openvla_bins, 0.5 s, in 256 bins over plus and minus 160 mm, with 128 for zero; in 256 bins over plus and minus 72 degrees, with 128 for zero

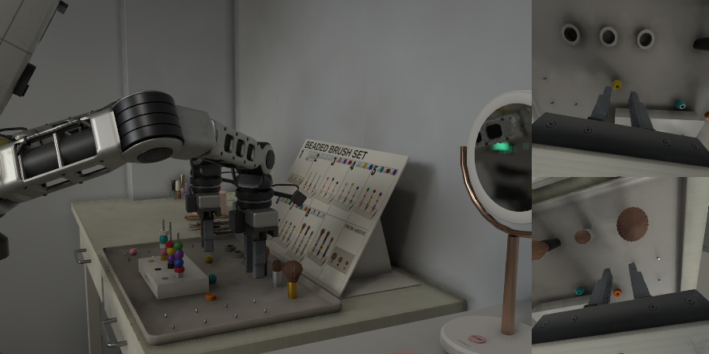R -21 172 1058, 0 99 16, 40 15 -90, 29. L -131 150 1263, 1 99 15, 24 15 -96, 30. Base. Camera 1147, 0 -99 -16

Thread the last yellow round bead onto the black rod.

128 128 128 128 128 128 67 129 138 134 128 128 128 69 128 128 128
